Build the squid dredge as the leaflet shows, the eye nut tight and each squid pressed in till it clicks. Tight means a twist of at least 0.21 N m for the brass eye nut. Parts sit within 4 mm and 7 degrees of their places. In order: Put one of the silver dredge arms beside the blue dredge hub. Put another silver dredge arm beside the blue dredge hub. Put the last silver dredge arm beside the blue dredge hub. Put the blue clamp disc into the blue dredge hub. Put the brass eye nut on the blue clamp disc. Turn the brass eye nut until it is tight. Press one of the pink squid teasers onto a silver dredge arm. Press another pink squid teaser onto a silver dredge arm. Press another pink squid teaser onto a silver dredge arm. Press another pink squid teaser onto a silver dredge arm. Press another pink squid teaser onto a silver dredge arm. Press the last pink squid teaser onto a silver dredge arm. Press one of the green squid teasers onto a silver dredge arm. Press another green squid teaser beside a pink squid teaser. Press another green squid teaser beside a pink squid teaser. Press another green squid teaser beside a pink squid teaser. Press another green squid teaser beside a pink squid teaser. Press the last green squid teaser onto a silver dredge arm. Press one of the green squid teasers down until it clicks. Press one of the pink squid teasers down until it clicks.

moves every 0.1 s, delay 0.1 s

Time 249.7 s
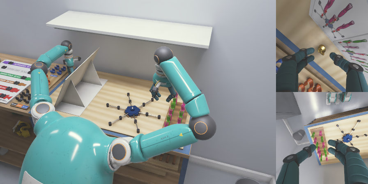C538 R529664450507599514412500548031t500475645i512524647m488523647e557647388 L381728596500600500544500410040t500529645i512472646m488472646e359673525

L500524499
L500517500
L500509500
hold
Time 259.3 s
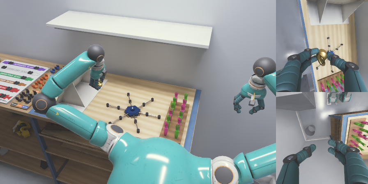C538 R616664429506599514408500539031t500475645i512524647m488523647e650648370 L452668483492593537547471583018t500519644i512484646m488483646e403653427

L512544513498475487500e498504501
L515550515497472486500e500502504
L516552515496470486500e502499508
L517550516495468486500
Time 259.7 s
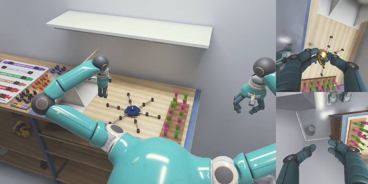C538 R616664429506599514408500539031t500475645i512524647m488523647e650648370 L458687488497595531509469595018t500519644i512484646m488483646e403654427

L520546517495468487500i500512496m500518492
L522541517494468488500
L524533518493467490500
L526525518493467492500
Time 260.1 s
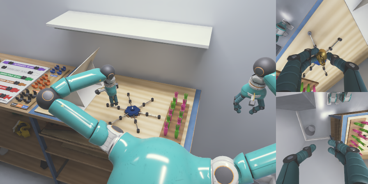C538 R616664429506599514408500539031t500475645i512524647m488523647e650647370 L466707495502597523458480589018t500519644i512484646m488483646e405655438

L528519518493467494500
L530514519492466495500e520560564
L530511519492466496500e530547554
L531508517493468498500e533533543
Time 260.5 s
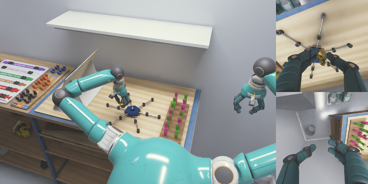C538 R616664429506599514408500539031t500475645i512524647m488523647e650648370 L478717503503599512419496559018t500519644i512484646m488483646e411676464

L527508514493472499500e530519532
Re500500499 L523508513494476500500e524505521
L516512509496483500500e513498511
L509515505498489500500
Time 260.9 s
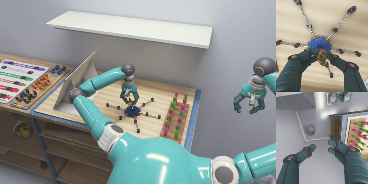C538 R616664429506599514408500539031t500475645i512524647m488523647e650647370 L490720510502600502402501520018t500519644i512484646m488483646e424685479

L503509502
hold
L500500500
hold
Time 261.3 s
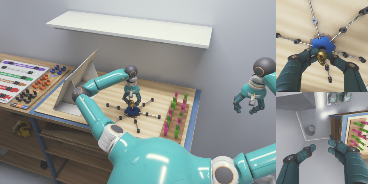C538 R616664429506599514408500538031t500475645i512524647m488523647e650647370 L492724511502600500401502510018t500519644i512484646m488483646e426685481

hold
L500501500
L499503501
L499504501499500500500
L499505500
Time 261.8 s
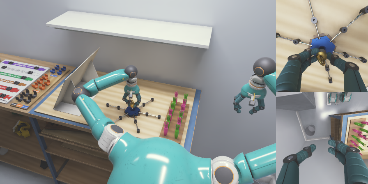C538 R616664429506599514408500538031t500475645i512524647m488523647e650647370 L492725512502600500401502510018t500519644i512484646m488483646e426686481

L500505500
L500505500
L500505500
L500505500
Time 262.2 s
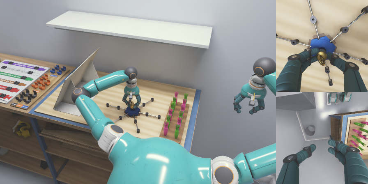C538 R616664429506599514408500539031t500475645i512524647m488523647e650647370 L492728512502600500401502510018t500519644i512484646m488483646e425686481

L500505500
hold
L500500500
hold
L500500500
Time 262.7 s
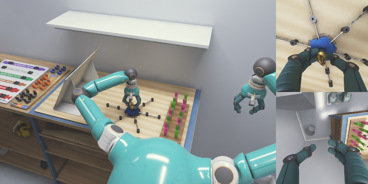C538 R616664429506599514408500539031t500475645i512524647m488523647e650647370 L492729512502600500401502510018t500519644i512484646m488483646e425687480

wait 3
L500500500500522500500t500478490i500515495m500520492
L499500500500544500500t500476489i500517494m500521491
L499500500500551500500t500475488m500522490
L500500501500552500500i500517493
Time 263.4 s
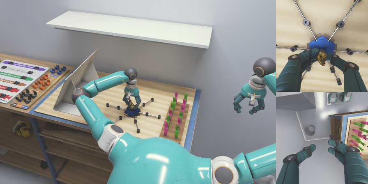C538 R616664429506599514408500539031t500475645i512524647m488523647e650647370 L492729512502600499409502541018t500519644i512485646m488483646e425687481

L500500501500552500500
L500500500500552500500
L500500500500553500500
L500500500500553500500
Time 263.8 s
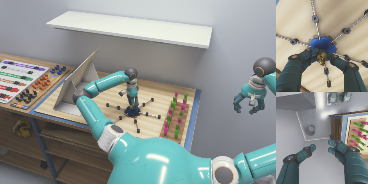C538 R616664429506599514408500539031t500475645i512524647m488523647e650647370 L492729512501600498464502593018t500519644i512485646m488483646e426689481

L500500500500552500500
L500500500500552500500e500496500
L500500500500552500500e499492499
L500500500500553500500
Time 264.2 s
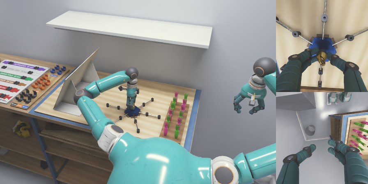C538 R616664429506599514408500539031t500475645i512524647m488523647e650648370 L492729512499600498541502591018t500519644i512485646m488483646e427689482

L500500500500553500500
L500500500500552500500
L500500500500552500500e500500500
L500500500500552500500
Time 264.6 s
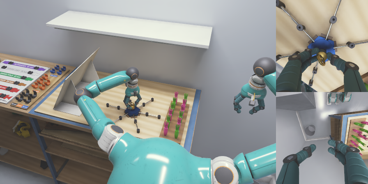C538 R616664429506599514408500538031t500475645i512524647m488523647e650648370 L492729512498600499594502535018t500519644i512485646m488483646e427689482

L500500500500553500500
L500500500500553500500
L500500500500552500500
L500500500500552500500
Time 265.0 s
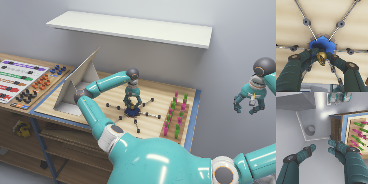C538 R616664429506599514408500539031t500475645i512524647m488523647e650648370 L493729512498600501591502458018t500519644i512485646m488483646e427690482

L500500500500552500500
L500500500500552500500e497499498
L500500500500553500500
L500500500500553500500
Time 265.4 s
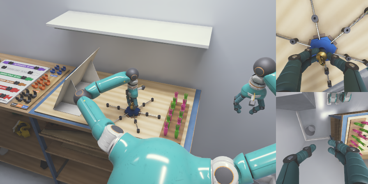C538 R616664429506599514408500538031t500475645i512524647m488523647e650647370 L493729512499600502535502406018t500519644i512485646m488483646e427690482

L500500500500552500500
L499500500500552500500
L499500500500553500500
L500500500500549500500
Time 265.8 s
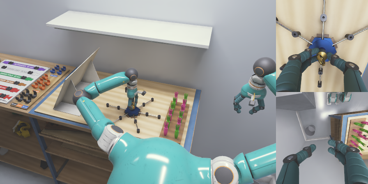C538 R616664429506599514408500538031t500475645i512524647m488523647e650647370 L492729511501600502458502409018t500519644i512485646m488483646e426691481

L500500500500530500500
L500500500500511500500
hold
hold
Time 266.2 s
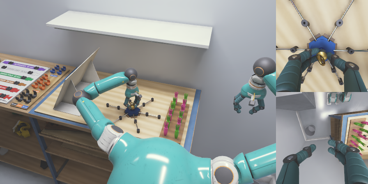C538 R616664429506599514408500539031t500475645i512524647m488523647e650647370 L492729511502600502422503438018t500519644i512485646m488483646e425691481

L500500500500498500500t500481492i500513495m500517493
L500500500500497500500t500493498i500505499m500506498
L500500500500496500500t500501500i500499500m500499500
L500501500499492500500t500502500i500498500m500498500
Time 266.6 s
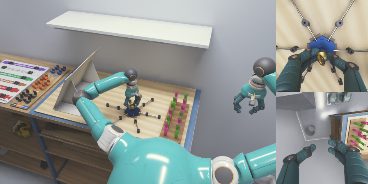C538 R616664429506599514408500539031t500475645i512524647m488523647e650647370 L492729511502600502423503436018t500519645i512485646m488483646e425691481

L500501501499476500500t500503500i500497500m500497500
L500500501499458500500e500497500
L500500500499449500500
L500500500499447500500t500499500
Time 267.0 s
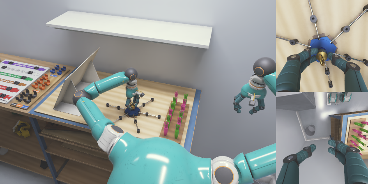C538 R616664429506599514408500539031t500475645i512524647m488523647e650647370 L492729512502600501450502413025t500522645i512482646m488480646e426691481

L500500500499447500500
L500500500499448500500t500499500i500497500m500499500
L501500501499448500500t500501500
L501500501499447500500i500497500e500496500
